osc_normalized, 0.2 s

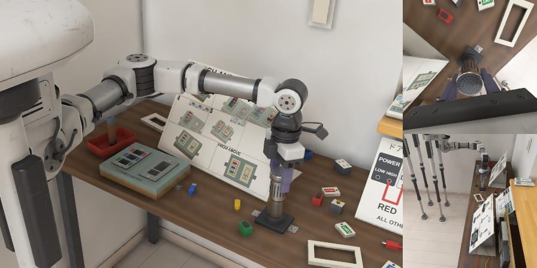R 691 -302 828, -1 0 -100, -65 -76 0, 49. Base. Camera -171 -617 1459, 74 46 -49, 54 -84 2

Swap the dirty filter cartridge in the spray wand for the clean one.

[-0.002, 0.002, -0.001, -0.001, 0.000, -0.478, -0.16, 0.000, 0.000, 0.000]
